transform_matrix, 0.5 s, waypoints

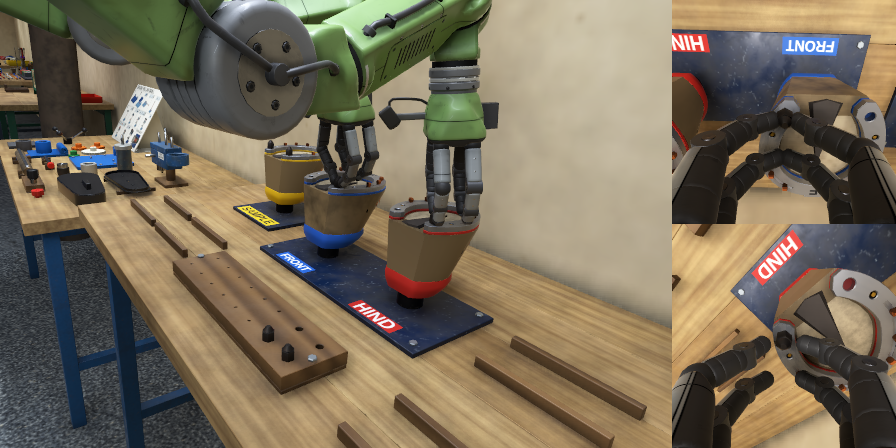R 539 -155 168, 8 -8 -99, 65 76 -1, 21, tips 18 -19 147, 18 19 146, -18 18 146, -18 -18 147. L 538 63 163, 11 0 -99, 1 100 0, 7, tips 18 12 145, 18 -11 145, -18 -5 143, -18 4 143. Base. Camera 58 -527 346, 58 74 -33, 80 -60 6
right matrix: -0.757 0.649 0.081 0.539 0.644 0.761 -0.078 -0.155 -0.112 -0.006 -0.994 0.168; gripper: 0.021; thumb: 0.018 -0.019 0.147; index: 0.018 0.019 0.146; middle: -0.018 0.018 0.146; ring: -0.018 -0.018 0.147
left matrix: -0.993 0.005 0.114 0.538 0.005 1.000 -0.001 0.063 -0.114 -0.001 -0.993 0.163; gripper: 0.007; thumb: 0.018 0.012 0.145; index: 0.018 -0.011 0.145; middle: -0.018 -0.005 0.143; ring: -0.018 0.004 0.143
base: 0.000 0.000 0.000

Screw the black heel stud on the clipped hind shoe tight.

right matrix: -0.909 -0.406 0.099 0.541 -0.403 0.914 0.045 -0.137 -0.109 0.001 -0.994 0.169; index: 0.018 0.019 0.147; middle: -0.018 0.019 0.146
left matrix: -0.444 0.894 0.052 0.528 0.888 0.447 -0.104 0.048 -0.117 0.000 -0.993 0.164; gripper: 0.000; thumb: 0.018 -0.008 0.136; index: 0.018 0.017 0.130; middle: -0.018 0.016 0.131; ring: -0.018 -0.017 0.130
